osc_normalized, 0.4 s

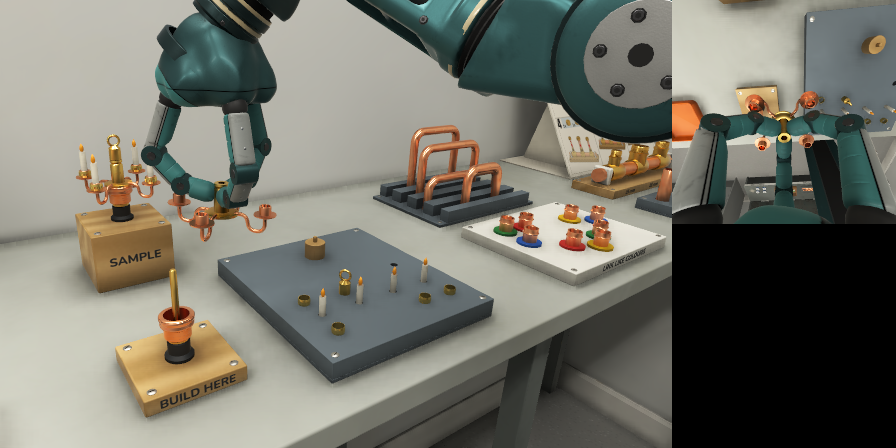R 532 87 130, 1 0 -100, -74 -67 0, 9, tips 0 -13 135, 11 6 136, -11 6 136. Camera 164 362 286, 60 -72 -36, -76 -65 4

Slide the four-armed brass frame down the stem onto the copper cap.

[-0.072, 0.318, 0.048, -0.008, -0.004, 0.020, 1.00, 0.000, 0.000, 0.000, 0.000, 0.000, 0.000, 0.000, 0.000, 0.000]
